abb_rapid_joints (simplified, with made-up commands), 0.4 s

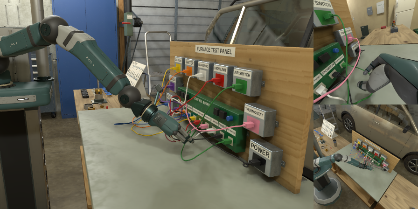R joints -51 64 69 -9 68, 537 643 71, -9 77 -63, 99 4 -9, 13, tips 15 27 124, 15 66 125, 7 43 74. Torso joints 658. Base. Camera 1308 281 395, -92 30 -24, 31 95 0
MoveAbsJ [-50.8,63.9,69.3,-9.2,68.4], v10, fine, tool0;
g_MoveTo 12.5;
Set_thumb [14.9,27.0,124.3];
Set_index [14.9,65.7,124.9];
Set_middle [6.7,43.3,73.8];
Set_torso [657.6];
Set_base [0.0,0.0,0.0];

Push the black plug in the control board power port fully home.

MoveAbsJ [-51.6,71.6,66.3,-29.8,74.7], v300, fine, tool0;
Set_thumb [14.7,27.7,124.0];
Set_index [14.6,66.1,125.0];
Set_middle [6.6,43.1,73.0];
Set_base [0.1,0.0,0.0];
